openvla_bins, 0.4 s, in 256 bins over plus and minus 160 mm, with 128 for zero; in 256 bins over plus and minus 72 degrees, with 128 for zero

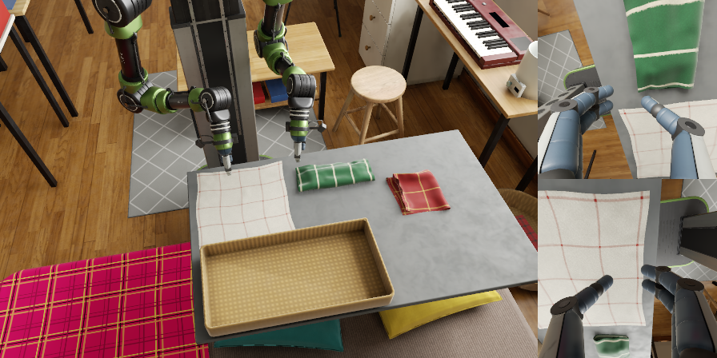R -137 -47 1397, 5 63 78, -18 -76 62, 38, tips 0 -29 146, 12 27 147, -12 27 147. L 101 -91 1417, 5 62 78, -13 78 -61, 38, tips 0 28 145, 12 -27 147, -12 -27 146. Base. Camera 1115, -5 -63 -78

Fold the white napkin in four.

125 126 129 128 128 128 78 128 128 128 128 128 128 128 128 128 125 125 128 128 128 128 78 128 128 128 128 128 128 128 128 128 114 81 124
